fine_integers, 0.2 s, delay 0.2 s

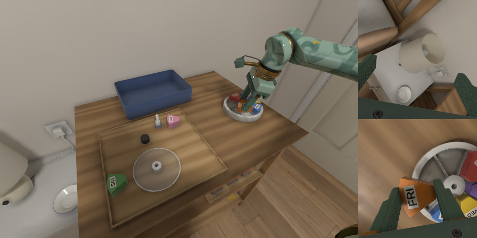R 519 -443 884, 19 10 -98, 84 -53 10, 45. L 399 459 1166, 70 28 -66, 65 -63 42, 110. Base. Head -25 43. Camera 213 -35 1222, 66 -31 -68, -42 -91 0
51948,-44309,88398,27269,15225,3391,4489,39916,45910,116588,24607,13081,12597,11000,0,0,0,-4367,7491

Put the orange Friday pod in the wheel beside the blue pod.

52438,-47991,87770,27578,17935,4209,4282,39940,45951,116560,24608,13093,12599,11000,4,-5,-2,-4362,7490
